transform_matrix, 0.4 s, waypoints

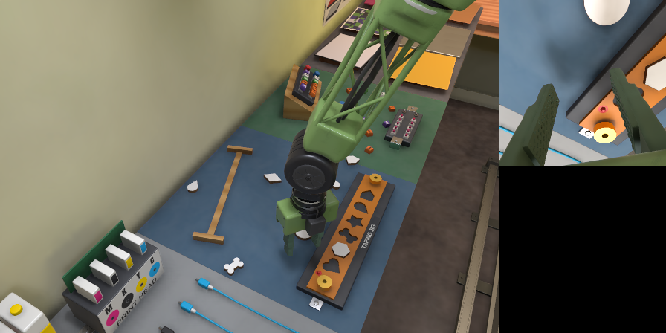R 621 133 47, 0 0 -100, -63 -78 0, 53. Base. Camera 449 649 753, 37 -65 -67, -87 -50 -1
matrix: 0.778 -0.628 -0.001 0.621 -0.628 -0.778 -0.003 0.133 0.001 0.003 -1.000 0.047; gripper: 0.053
base: 0.000 0.000 0.000

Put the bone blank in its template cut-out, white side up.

matrix: 0.910 -0.414 0.001 0.727 -0.414 -0.910 -0.002 0.214 0.002 0.002 -1.000 0.039
